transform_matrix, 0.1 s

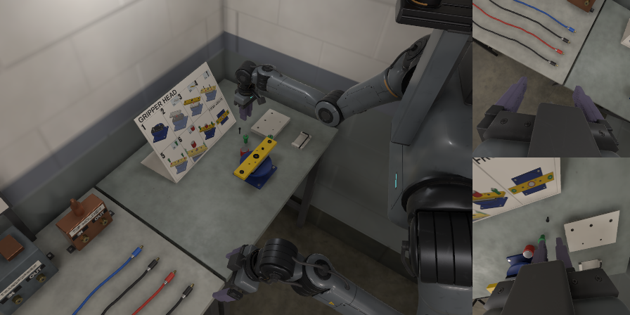R 551 -484 126, 0 0 -100, -39 -92 0, 21. L 399 236 255, 57 0 -82, 0 -100 0, 94. Base. Camera 272 566 1116, 19 -62 -76, -96 -29 0
right matrix: 0.921 -0.391 -0.002 0.551 -0.391 -0.921 -0.002 -0.484 -0.001 0.002 -1.000 0.126; gripper: 0.021
left matrix: 0.824 -0.001 0.567 0.399 -0.001 -1.000 0.000 0.236 0.567 -0.001 -0.824 0.255; gripper: 0.094
base: 0.000 0.000 0.000

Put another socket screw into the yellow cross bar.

right matrix: 0.921 -0.390 0.000 0.551 -0.390 -0.921 -0.001 -0.483 0.001 0.001 -1.000 0.126
left matrix: 0.824 0.000 0.567 0.399 -0.002 -1.000 0.002 0.237 0.567 -0.003 -0.824 0.255
base: -0.007 -0.034 0.042
